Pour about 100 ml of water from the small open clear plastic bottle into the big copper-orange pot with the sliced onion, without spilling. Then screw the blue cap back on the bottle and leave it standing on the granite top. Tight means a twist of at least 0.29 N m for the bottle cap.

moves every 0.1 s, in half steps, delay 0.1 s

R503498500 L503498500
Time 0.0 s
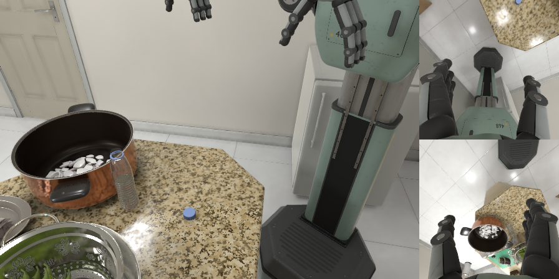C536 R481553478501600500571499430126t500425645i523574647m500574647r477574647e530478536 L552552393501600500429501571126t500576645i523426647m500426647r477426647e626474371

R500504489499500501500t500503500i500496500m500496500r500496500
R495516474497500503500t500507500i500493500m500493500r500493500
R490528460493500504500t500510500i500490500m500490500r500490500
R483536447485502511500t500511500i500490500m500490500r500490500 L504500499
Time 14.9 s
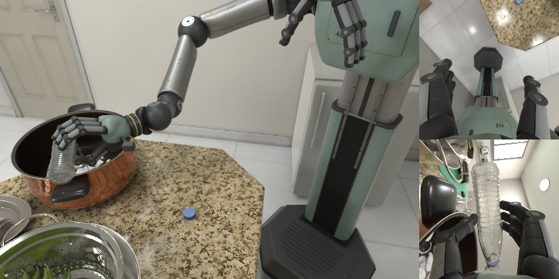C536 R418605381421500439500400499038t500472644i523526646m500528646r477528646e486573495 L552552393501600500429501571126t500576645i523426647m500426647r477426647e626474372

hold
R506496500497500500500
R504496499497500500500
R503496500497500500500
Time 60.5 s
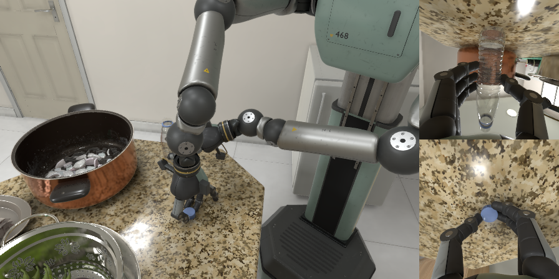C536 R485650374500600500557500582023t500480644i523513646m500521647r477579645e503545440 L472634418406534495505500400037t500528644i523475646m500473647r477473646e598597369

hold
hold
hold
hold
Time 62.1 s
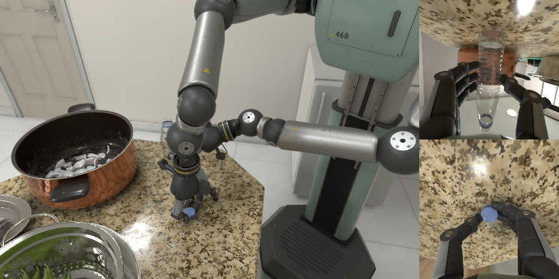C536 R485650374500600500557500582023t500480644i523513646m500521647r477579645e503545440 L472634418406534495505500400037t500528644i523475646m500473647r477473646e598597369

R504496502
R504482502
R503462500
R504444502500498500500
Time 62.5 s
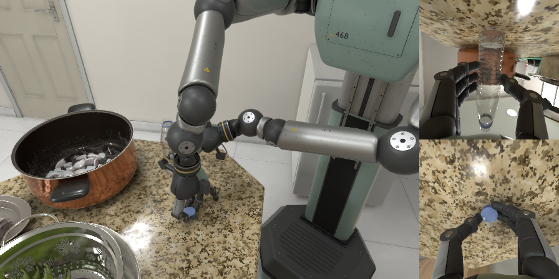C536 R486649374500600500557500582023t500480644i523513646m500521647r477579645e503544440 L472634418406534495505500400037t500528644i523475646m500473647r477473646e598597369

R504434502501492501500e503458500
R504434502503480503500e510452496
R506438500504472502500
R504444502506468503500
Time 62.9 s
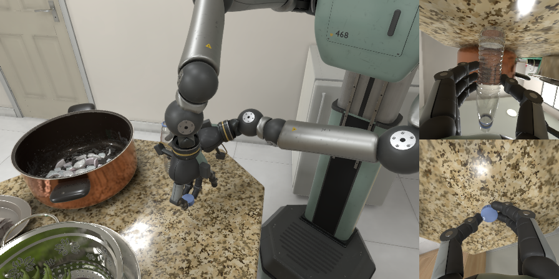C536 R486636374498600501551500586023t500480644i523513646m500521647r477579645e503534442 L472634418406534495505500400037t500528644i523475646m500473647r477473646e598597369

R503446500506464503500
R504450504506464503500
R507450507506464503500
R508450512506464503500
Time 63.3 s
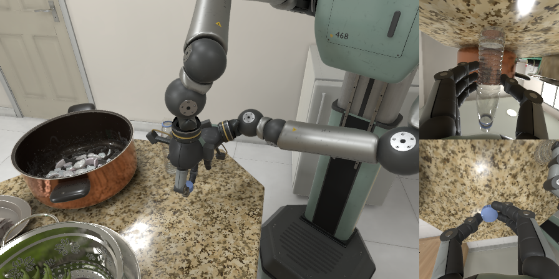C536 R486625374496600504527498596023t500480644i523513646m500521647r477579645e506525441 L472634418406534495505500400037t500528644i523475646m500473646r477473646e598597369

R509450513506464503500
R509454516504464502500
R511456520501464499500
R513458526500464497500
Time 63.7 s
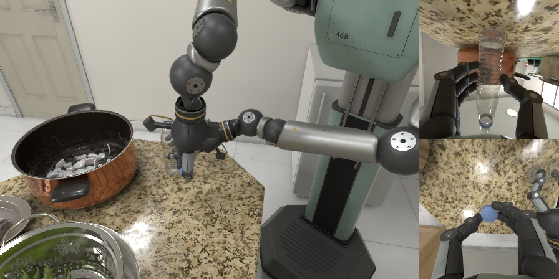C536 R487614377493600506499494600023t500480644i523513646m500521647r477579645e508516443 L472633418406534495505500400037t500528644i523475646m500473646r477473646e598597369

R515462530500464497500
R514466536500464497500e482480536
R513468540500464497500e479482542
R506474541500464497500 Lt500483495
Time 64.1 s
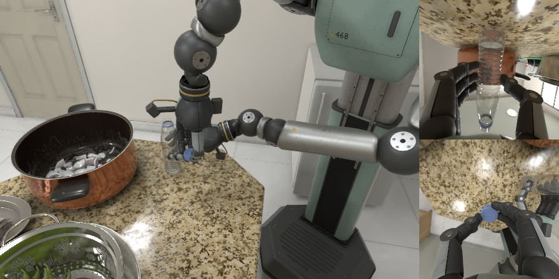C536 R489606383494600504472495596023t500480644i523513646m500521647r477579645e505508452 L472633418406534495505500400037t500528644i523475646m500473646r477473646e598597369

R499476542500464497500
R493480545500464497500
R487482545501464499500e483492540
R483484543503464497500e480504538
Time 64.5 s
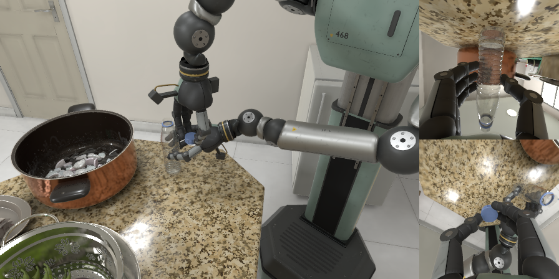C536 R489601392495600501446496584023t500480644i523513646m500521647r477579645e501503462 L472634418406534495505500400037t500528644i523475646m500473646r477473646e598597369

R480488540502464496500
R476490539500464497500
R476490539500464497500
R476490539500466497500e489502532
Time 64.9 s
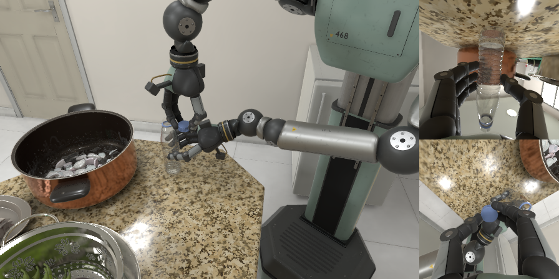C536 R483599402497600501425497566023t500480644i523513646m500521647r477579645e497502472 L472634418406534495505500400037t500528644i523475646m500473646r477473646e598597369

R472492540501466499500e485510531
R468494541501466499500e486508532
R466496546501468499500
R469502546500480500500
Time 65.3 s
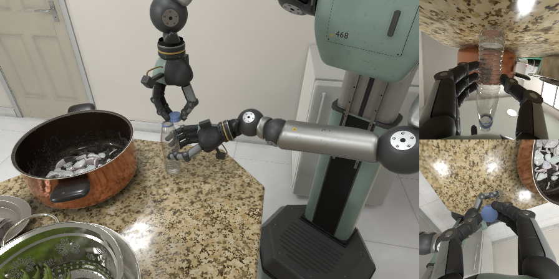C536 R477597410499600500410499544023t500480644i523513646m500521647r477579645e494503480 L472633418406534495505500400037t500528644i523475646m500473646r477473646e598597369

R473508539500490500500
R484514524
R495518510500498500500
R501512501
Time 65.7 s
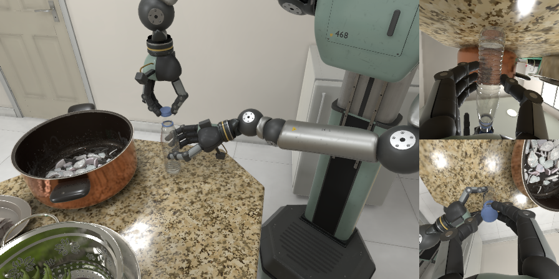C536 R470599418499600500406499535023t500480644i523513646m500521647r477579645e493504487 L472634418406534495505500400037t500528644i523475646m500473646r477473646e598597369

hold
hold
R504498502
hold
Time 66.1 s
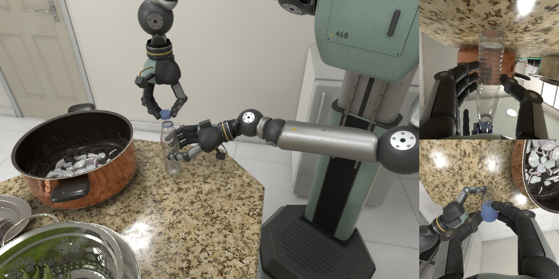C536 R470601419500600500406500534023t500480644i523513646m500521647r477579645e492505487 L472634418406534495505500400037t500528644i523475646m500473646r477473646e598597369

hold
R504498499
R506498497
hold
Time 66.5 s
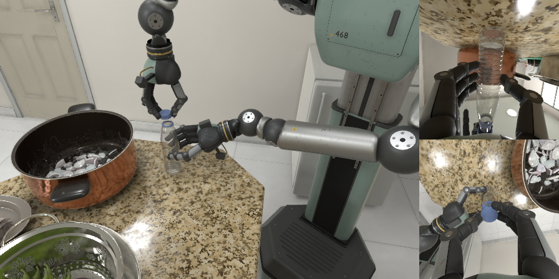C536 R470601419499600500406499534023t500480644i523513646m500521647r477579645e492505487 L472634418406534495505500400037t500528644i523475646m500473646r477473646e598597369

hold
hold
hold
hold
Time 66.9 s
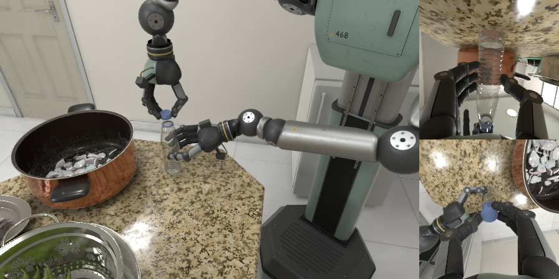C536 R470601418499600500406499534023t500480644i523513646m500521647r477579645e492505487 L472634418406534495505500400037t500528644i523475646m500473646r477473646e598597369

hold
hold
hold
hold
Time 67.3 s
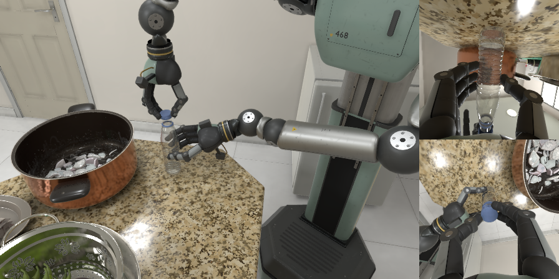C536 R470601418499600500406499534023t500480644i523513646m500521647r477579645e492505487 L472634418406534495505500400037t500528644i523475646m500473646r477473646e598597369

hold
hold
hold
hold
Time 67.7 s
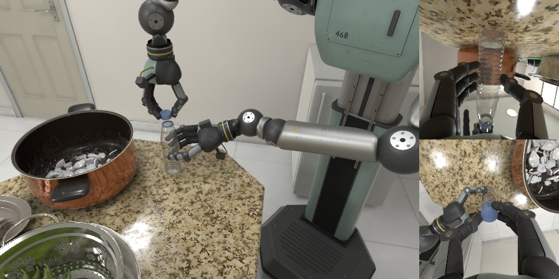C536 R470601418499600500406499534023t500480644i523513646m500521647r477579645e492505487 L472634418406534495505500400037t500528644i523475646m500473646r477473646e598597369

hold
hold
hold
hold
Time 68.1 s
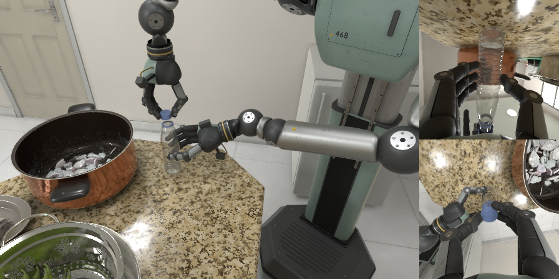C536 R470601418499600500406499534023t500480644i523513646m500521647r477579645e492505487 L472634418406534495505500400037t500528644i523475646m500473646r477473646e598597369

hold
hold
hold
hold
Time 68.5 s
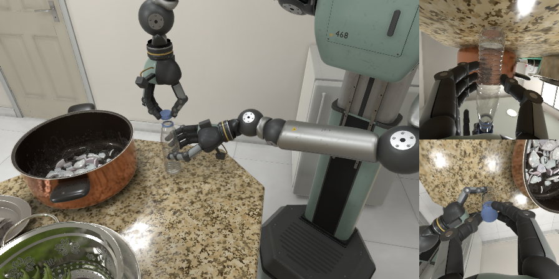C536 R470601418499600500406499534023t500480644i523513646m500521647r477579645e492505487 L472634418406534495505500400037t500528644i523475646m500473646r477473646e598597369

hold
Lt500483496m500512496r500512496
hold
hold
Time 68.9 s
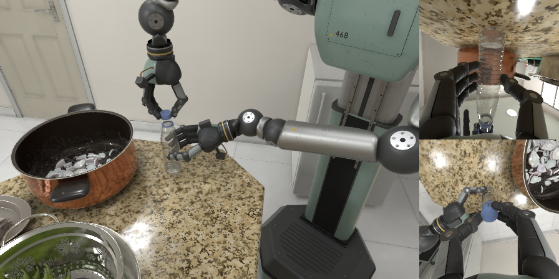C536 R470601418499600500406499534023t500480644i523513646m500521647r477579645e492505487 L472634418406534495505500400037t500528644i523475646m500474646r477473646e598597369

R504502502
R504506502 Lt500481495m500510498r500510498
R503508500
R504508499
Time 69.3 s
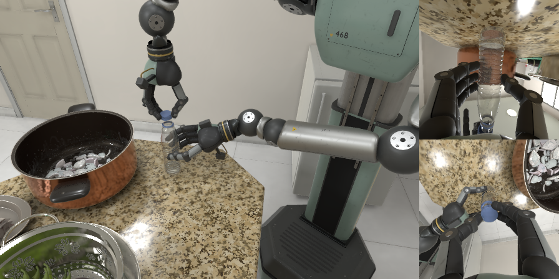C536 R470602419499600500406499534023t500480644i523513646m500521647r477579645e492505487 L472634418406534495505500400037t500529645i523476646m500475646r477475645e598597369

R504506499
R504506499e493516496
R503504500e490520498
R503504503e493516498
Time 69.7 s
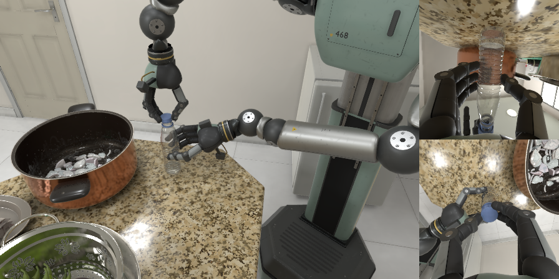C536 R470604418499600500406499534023t500480644i523513646m500521647r477579645e491507487 L472634418406534495505500400037t500529645i523476646m500474646r477474646e598597369

R504502502
R504502502
R503502500
R503502500
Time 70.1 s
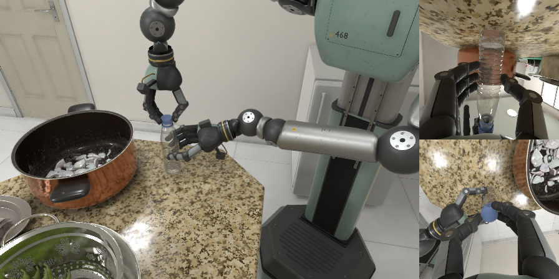C536 R470605419500600500406500534023t500480644i523513646m500521647r477579645e490509487 L472634418406534495505500400037t500529645i523476646m500474646r477474646e598597369

R503502500
hold
R504502502
R503504500
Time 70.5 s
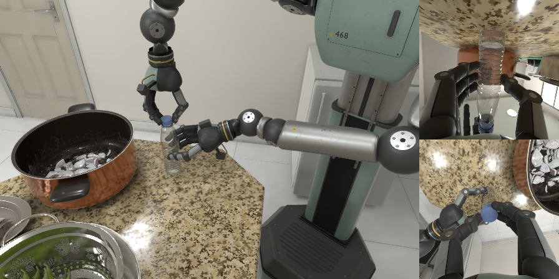C536 R470606418499600500406499534023t500480644i523513646m500521647r477579645e490509487 L472634418406534495505500400037t500528645i523476646m500474646r477474646e598597369

R503498500
hold
L503498500
hold
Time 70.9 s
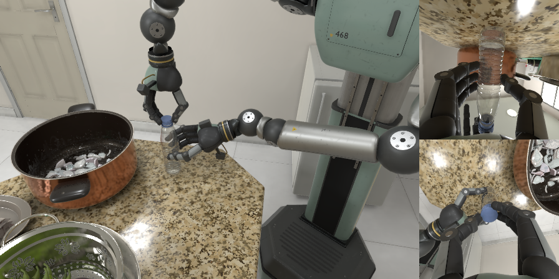C536 R470606418499600500406499534023t500480644i523513646m500520647r477579645e490509487 L472634418406534495505500400037t500529645i523476646m500474646r477474646e598597369

hold
hold
hold
hold
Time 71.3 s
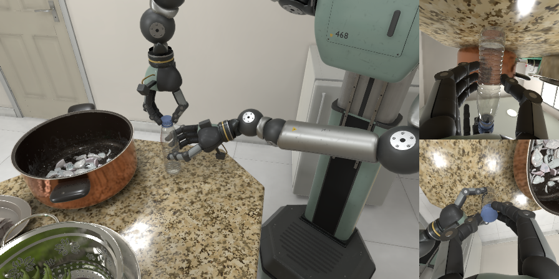C536 R470606418499600500406499534023t500480644i523513646m500520647r477579645e490509487 L472634418406534495505500400037t500528645i523476646m500474646r477474646e598597369

hold
hold
hold
hold
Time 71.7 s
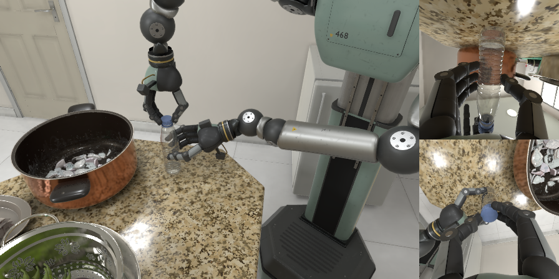C536 R470606418499600500406499534023t500480644i523513646m500520647r477579645e490509487 L472634418406534495505500400037t500528645i523476646m500474646r477474646e598597369

hold
hold
hold
hold
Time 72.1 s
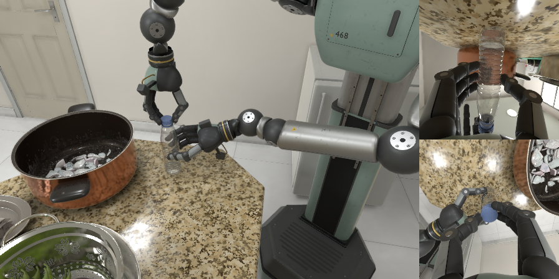C536 R470606418499600500406499534023t500480644i523513646m500520647r477579645e490509487 L472634418406534495505500400037t500528645i523476646m500474646r477474646e598597369

hold
hold
hold
hold
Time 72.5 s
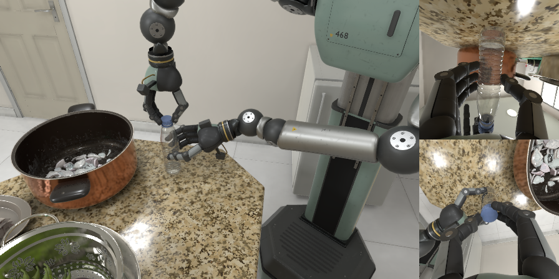C536 R470606418499600500406499534023t500480644i523513646m500520647r477579645e490509487 L472634418406534495505500400037t500528645i523476646m500474646r477474646e598597369

hold
hold
hold
hold
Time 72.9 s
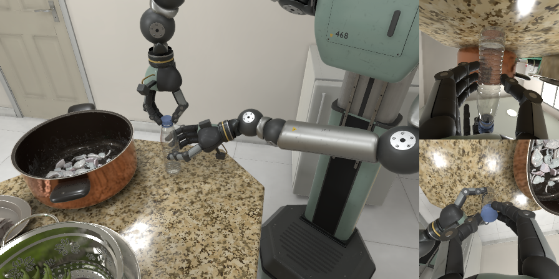C536 R470606418499600500406499534023t500480644i523513646m500520647r477579645e490509487 L472634418406534495505500400037t500528645i523476646m500474646r477474646e598597369

hold
hold
hold
hold
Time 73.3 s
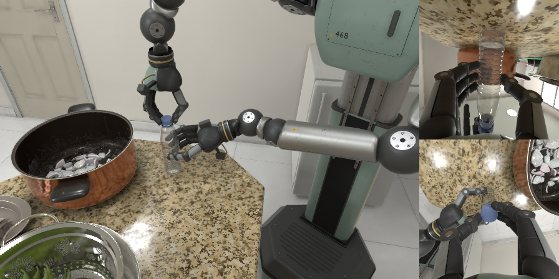C536 R470606418499600500406499534023t500480644i523513646m500520647r477579645e490509487 L472634418406534495505500400037t500528645i523476646m500474646r477474646e598597369

R503500500500510500500t500526489i500482492m500475490
R506500500500530500500t500527487i500480491m500474489r500499500
R506500500500550500500
R504502499500568500500t500527487
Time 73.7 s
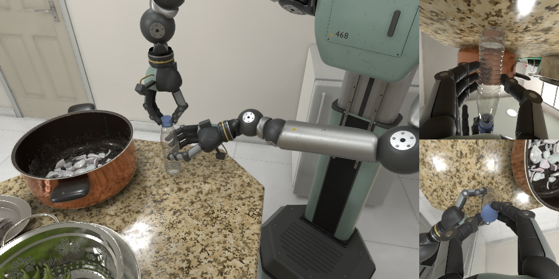C536 R470606418499600500410499544022t500480644i523512646m500520646r477578645e490510487 L472634418406534495505500400037t500528645i523476646m500474646r477474646e598597369

R506502497499582499500t500522491i500485494m500478492r500499501
R506502497499586499500t500521491i500487494m500479492
R503502497500586500500t500524490i500485493m500477491
R503500497500588500500t500527488i500483492m500475490
